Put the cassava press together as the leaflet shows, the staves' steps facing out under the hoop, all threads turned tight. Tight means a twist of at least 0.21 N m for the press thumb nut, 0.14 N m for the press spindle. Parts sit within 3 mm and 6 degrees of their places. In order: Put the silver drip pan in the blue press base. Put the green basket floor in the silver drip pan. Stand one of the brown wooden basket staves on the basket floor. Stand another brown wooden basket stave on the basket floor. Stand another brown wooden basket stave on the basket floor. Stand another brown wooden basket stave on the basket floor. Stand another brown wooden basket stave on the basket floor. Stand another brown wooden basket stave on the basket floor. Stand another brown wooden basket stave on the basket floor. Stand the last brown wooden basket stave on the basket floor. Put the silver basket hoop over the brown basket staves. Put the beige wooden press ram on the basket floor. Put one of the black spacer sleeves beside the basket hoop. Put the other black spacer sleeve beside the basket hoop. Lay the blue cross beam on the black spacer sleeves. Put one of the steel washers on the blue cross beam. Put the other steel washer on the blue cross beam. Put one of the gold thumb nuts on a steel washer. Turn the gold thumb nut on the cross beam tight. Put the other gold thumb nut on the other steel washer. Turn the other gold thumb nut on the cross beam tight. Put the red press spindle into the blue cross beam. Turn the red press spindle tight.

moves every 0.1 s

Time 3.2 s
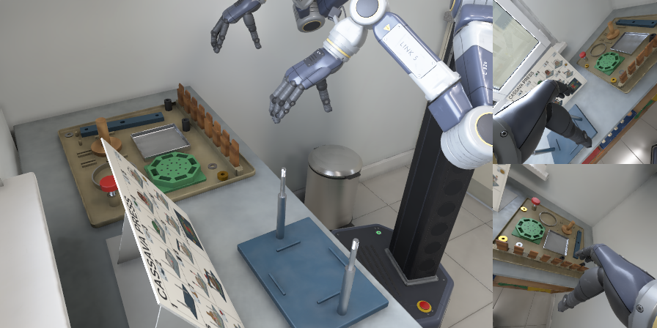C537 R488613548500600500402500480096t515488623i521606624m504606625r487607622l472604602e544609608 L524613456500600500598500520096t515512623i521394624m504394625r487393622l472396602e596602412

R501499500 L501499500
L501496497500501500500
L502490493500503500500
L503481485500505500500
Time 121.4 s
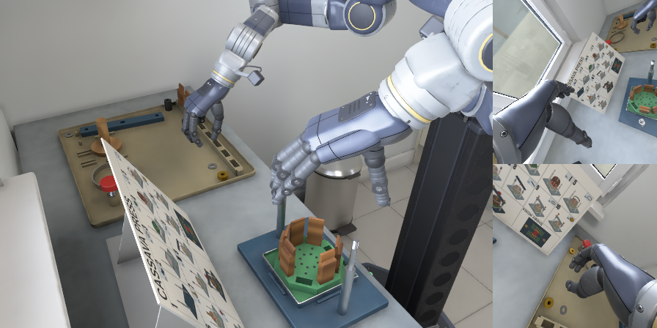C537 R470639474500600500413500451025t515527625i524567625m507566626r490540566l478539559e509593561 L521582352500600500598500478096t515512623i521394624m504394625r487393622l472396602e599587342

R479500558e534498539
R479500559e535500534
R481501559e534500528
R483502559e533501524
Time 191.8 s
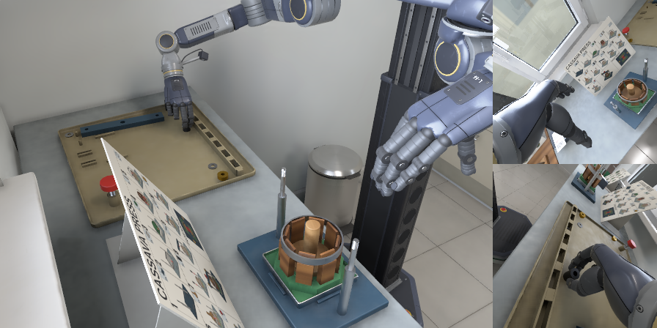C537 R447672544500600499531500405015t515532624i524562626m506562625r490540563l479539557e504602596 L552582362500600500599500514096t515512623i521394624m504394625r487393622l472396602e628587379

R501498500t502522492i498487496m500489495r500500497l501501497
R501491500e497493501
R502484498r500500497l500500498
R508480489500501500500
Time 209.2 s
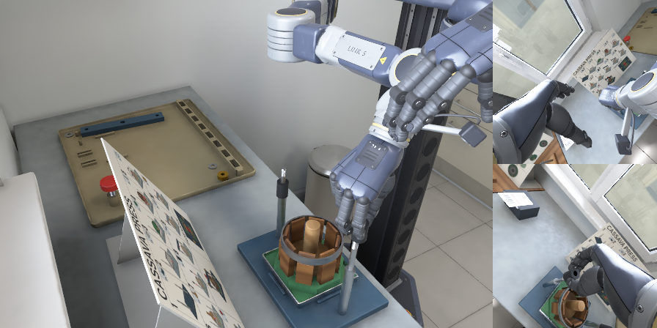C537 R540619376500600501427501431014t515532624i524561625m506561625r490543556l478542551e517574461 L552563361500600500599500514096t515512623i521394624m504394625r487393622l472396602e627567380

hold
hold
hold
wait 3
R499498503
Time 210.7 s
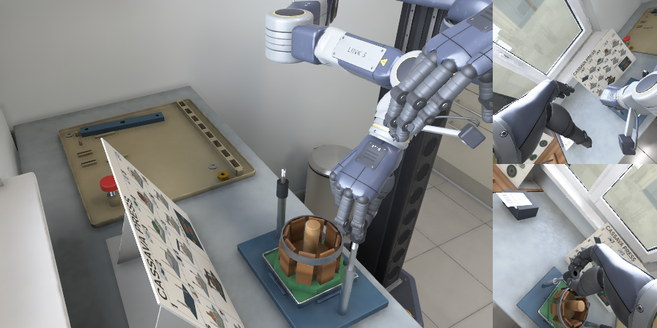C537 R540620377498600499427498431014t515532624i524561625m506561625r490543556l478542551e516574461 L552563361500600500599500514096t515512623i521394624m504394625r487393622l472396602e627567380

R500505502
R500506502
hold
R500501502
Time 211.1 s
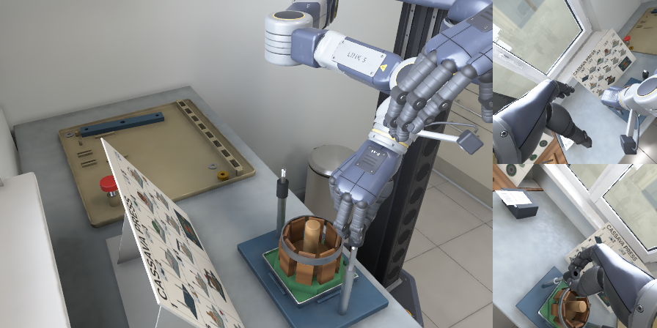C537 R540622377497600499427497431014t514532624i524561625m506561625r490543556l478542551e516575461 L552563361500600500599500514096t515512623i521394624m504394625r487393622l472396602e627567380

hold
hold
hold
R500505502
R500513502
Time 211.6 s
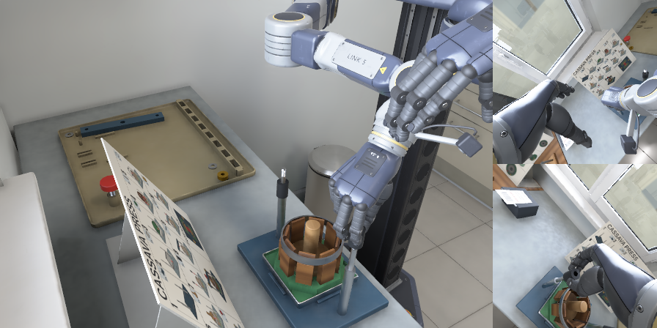C537 R540624377497600499427497431014t514532624i524561625m506561625r490543556l478542551e516576461 L552563361500600500599500514096t515512623i521394624m504394625r487393622l472396602e627567380

R500519502e501508499
R500521502e500509499
R501522502e502509499
R500522502
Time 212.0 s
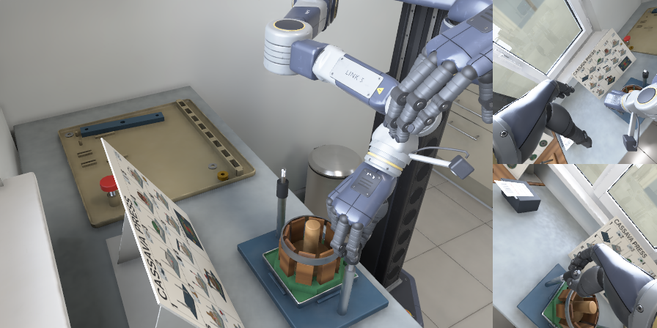C537 R540634377497600499427497431014t514532624i524561625m506561625r490543556l478542551e515580461 L552563361500600500599500514096t515512623i521394624m504394625r487393622l472396602e627568380

R500516502
R500510502
R501505502
hold
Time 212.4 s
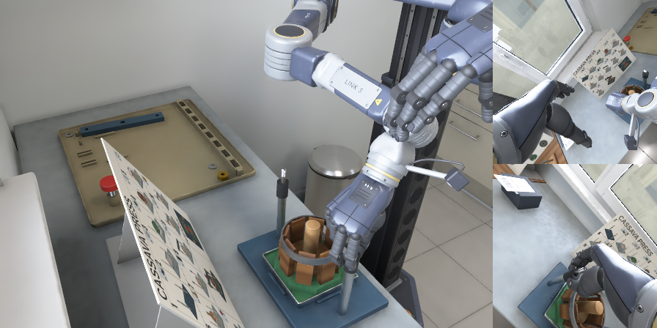C537 R540638377497600499427497431014t514532624i524561625m506561625r490543556l478542551e516583461 L552563361500600500599500514096t515512623i521394624m504394625r487393622l472396602e627567380

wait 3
R500500502t501510497i499494498m500494497
Rt500499500i500499500m500499500
Rt500499500i500502500m500502500
Rt500498500i500503500m500503500
R500501502t500497500i500504500m500504500
R500499502t500493500i500507500m500507500r500499502l500499501
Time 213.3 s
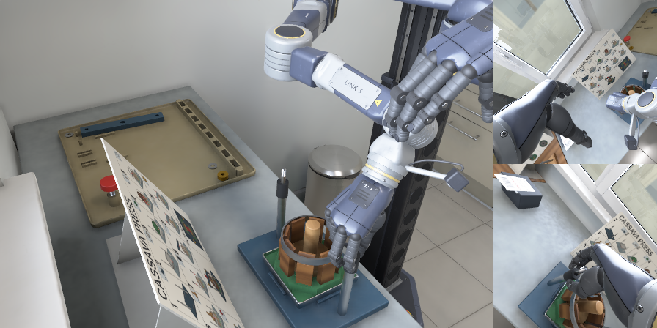C537 R540639377497600499427497431022t514529624i524566626m505565625r490543556l478542551e516583461 L552563361500600500599500514096t515512623i521394624m504394625r487393622l472396602e627568380

R500493502i499506500r500500504l500500503
R500486501m501504500r500499504l500499504
R500484501
R500486502r500497504l501497504
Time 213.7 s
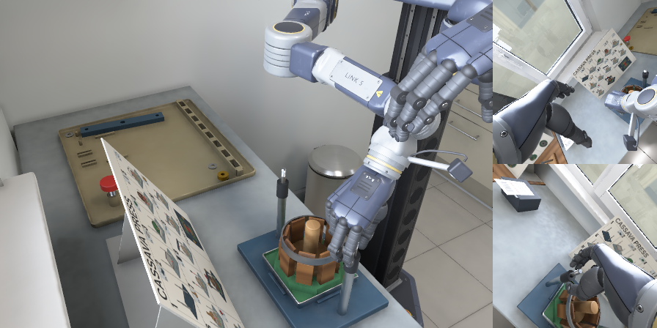C537 R540634377497600499427497431032t514524624i524571626m506570625r490542560l478541555e515581461 L552563361500600500599500514096t515512623i521394624m504394625r487393622l472396602e627568380

R500491502r500498504l501498503
Rr500499505l501499503
Rr500500502
Rr500500502l500500501
hold
Rt501496501i500505501m500502500
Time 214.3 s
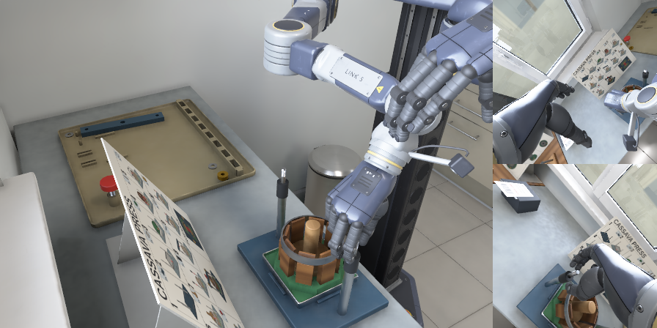C537 R540632377497600499427497431032t514523624i524571626m506570625r490540566l479539559e515580461 L552563361500600500599500514096t515512623i521394624m504394625r487393622l472396602e627568380

Rt500486502i500516502m500511501r500499514l501499504
Rt500474501i498524501m499521502r498511539l501501527
Rt500471498i498528497m498527500r497540553l497525546
Rt501478497i498519497m498522499r496564539l492560538
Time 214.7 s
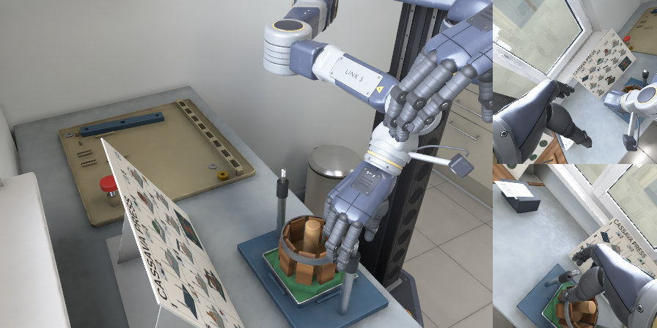C537 R540632377497600499427497431080t515499626i522596627m506591627r488551607l479541589e515580461 L552563361500600500599500514096t515512623i521394624m504394625r487393622l472396602e627568380

Rm498515498r499548516l492562515
Rt500496499r501524500l496536498
Rr501512498l500512496
R499499502t500504501i500492501m500496500r500501498l501493503
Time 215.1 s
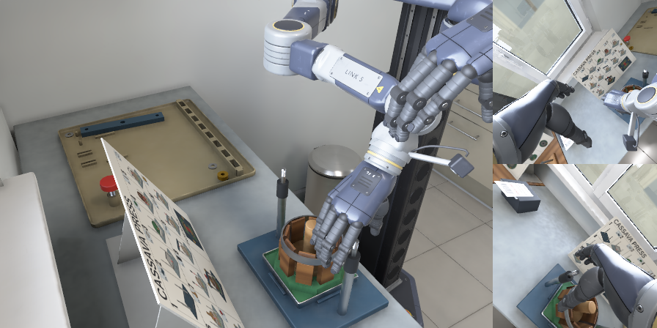C537 R540632377497600499427497431096t515488623i521606624m504606625r488602623l471601604e515580461 L552563361500600500599500514096t515512623i521394624m504394625r487393622l472396602e627568380

R493499505500502500500t500512501i500484501m500488500r500491499l501490504
R483499509500504500500t500513501i500486501m500488500r500490499l500489504
R468499515500507500500t500513500i500488500m500488500r500489500l500488501e477497508
R456499521500511500500t500512500i500488500m500488500r500488500e470497513
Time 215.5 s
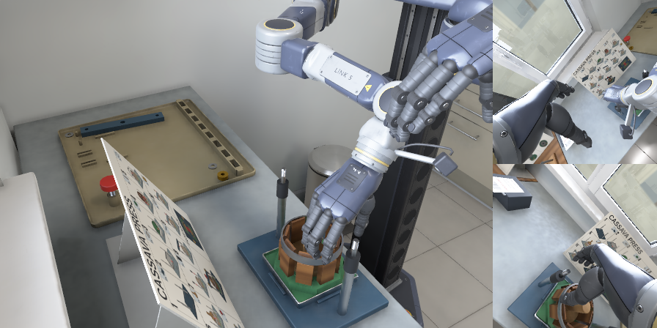C537 R532632380497600499423497436074t515502624i521589626m504593625r488592621l473584611e509580464 L552563361500600500599500514096t515512623i521394624m504394625r487393622l472396602e627567380

R450499528500513500500t500513500i500489500m500488500r500488500e464499518
R450500535500514500500t500511500i500496500m500489500r500490500e463500522
R453499541500515500500t500504500i500497500m500495500r500495500e462500526
R456499546500515500500t500503500m500496500r500497500e464501528
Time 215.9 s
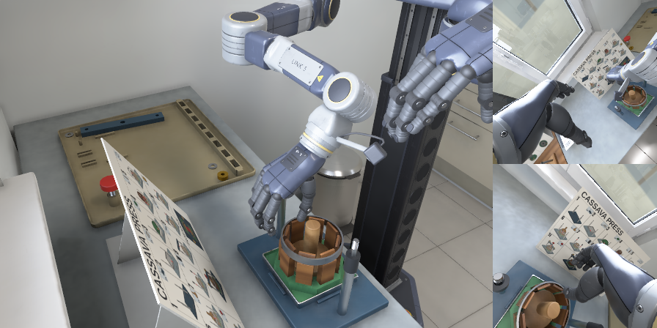C537 R510632394497600499411497454049t515515624i521579626m504579625r488579622l473580609e492579473 L552563361500600500599500514096t515512623i521394624m504394625r487393622l472396602e627568380

R458499549501516499500t500503500i500496500m500499500e465501531
R460500550501516499500t500502500i500499500m500499500e468501533
R461500551500516500500e471500535
R460499551501515500500e474501536
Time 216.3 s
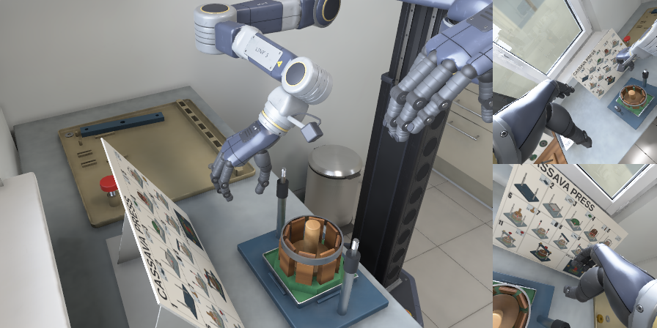C537 R492632416498600499403497476046t515517624i521577626m504578625r488578622l473580609e477579489 L552563361500600500599500514096t515512623i521394624m504394625r487393622l472396602e627568380

R460499550501515500500e476501539
R461500550500516500500e478500541
R461500550500516500500e482496542
R460499550501516499500e485486544
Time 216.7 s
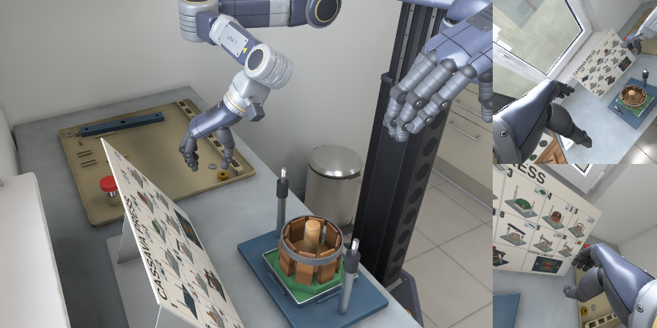C537 R476632434498600500400498497046t515517624i521577626m504578625r488578622l473580609e467579507 L552563361500600500599500514096t515512623i521394624m504394625r487393622l472396602e627568380

R460499551501516499500e488489545
R460499551500515500500e491497546
R460499550500515500500e495499543
R461500550501515500500e498498541
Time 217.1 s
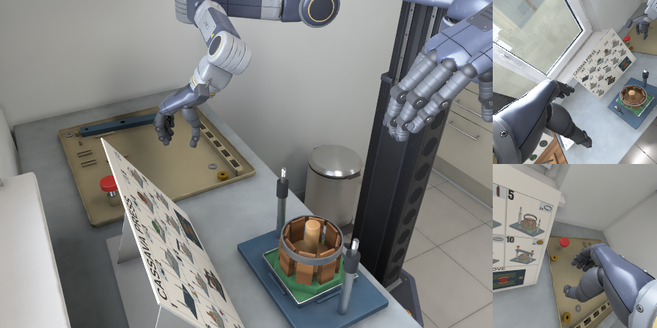C537 R456632459499600500403499523046t515517624i521577626m504578625r488578622l473580609e463576528 L552563361500600500599500514096t515512623i521394624m504394625r487393622l472396602e627568380

R461501550501515500500e500501542
R462503551500516500500e503500539
R464508552500516500500e505502539
R464510552500515500500e506507534
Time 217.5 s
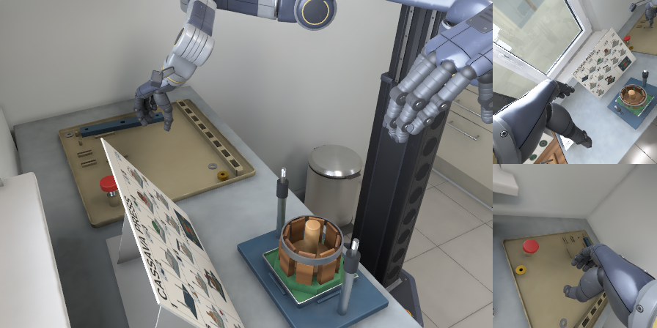C537 R439634481500600501411499546046t515517624i521577626m504578625r488578622l473580609e464576546 L552563361500600500599500514096t515512623i521394624m504394625r487393622l472396602e627568380

R466514552500515500500e507508531
R469519552500515500500e509508530
R470521551500514501500e508508526
R470522551500514501500e509511522
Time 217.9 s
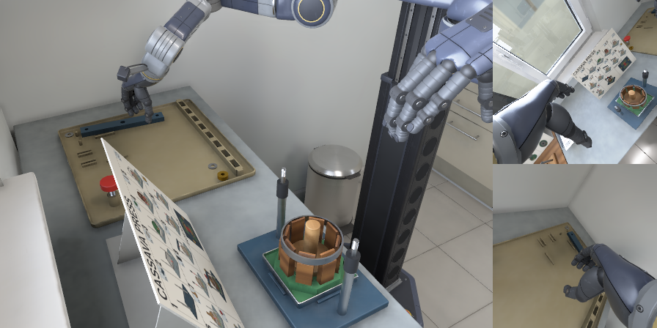C537 R424642504500600501423500564046t515517624i521577626m504578625r488578622l473580609e468580560 L552563362500600500599500514096t515512623i521394624m504394625r487393622l472396602e627568380

R471522552500514500500e509512520
R472522552500514500500e508518515
R472523551500514501500e507519511
R471523551500514501500e504514505
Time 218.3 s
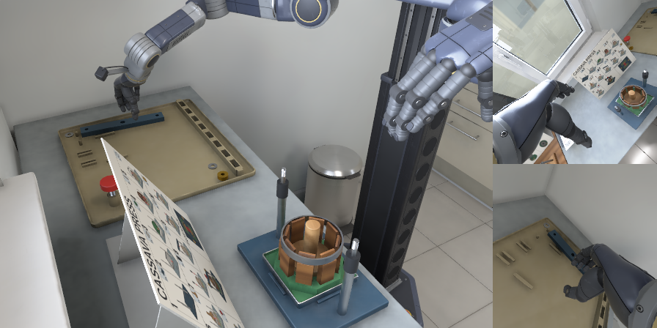C537 R410652526500600500439500579046t515517624i521577626m504578625r488578622l473580609e471587568 L552563362500600500599500514096t515512623i521394624m504394625r487393622l472396602e627568380

R471523551500514501500e502513501
R473522549500514501500e500513497
R477520542500512501500e498512493
R482518532500509500500e497511490
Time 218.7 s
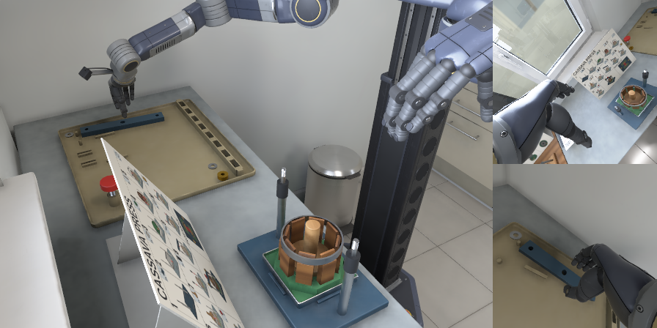C537 R398663547500600500457500590046t515517624i521577626m504578625r488578622l473580609e472592568 L552563362500600500599500514096t515512623i521394624m504394625r487393622l472396602e627568380

R490517518500505501500e497510491
R497516505500502501500
R500509500
hold
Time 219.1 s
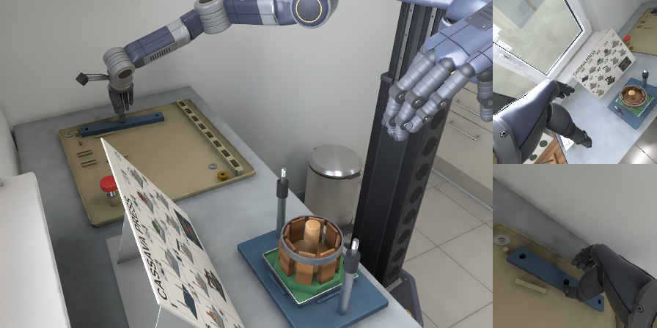C537 R395669552500600500461500592046t515517624i521577626m504578625r488578622l473580609e472596565 L552563362500600500599500514096t515512623i521394624m504394625r487393622l472396602e627568380

hold
R501499500
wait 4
R502499499
hold
